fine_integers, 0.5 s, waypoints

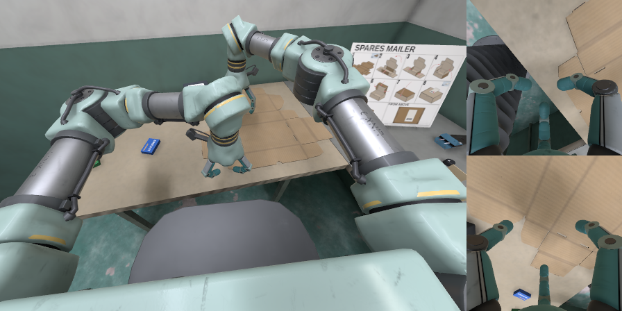R 651 -77 89, 0 0 -100, -100 -6 0, 111, tips 0 -63 146, 55 32 147, -55 32 146. L 368 -14 82, 12 1 -99, 99 5 12, 44, tips 0 30 133, 26 -15 133, -26 -15 133. Base. Head -6 52. Camera 101 -7 481, 61 -7 -79, -11 -99 0
65090,-7730,8916,-22831,21572,-45,11069,0,-6341,14644,5501,3171,14667,-5468,3155,14632,36834,-1445,8198,20988,22168,1351,4420,0,3047,13263,2602,-1479,13265,-2600,-1477,13265,0,0,0,-1056,9059

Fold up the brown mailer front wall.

65134,-7948,8894,-22863,21555,82,11103,0,-6360,14641,5498,3185,14626,-5494,3183,14628,36864,-1653,8180,21158,21999,1380,4453,0,3052,13258,2631,-1486,13277,-2631,-1484,13277,2538,-12854,336,-1059,9059
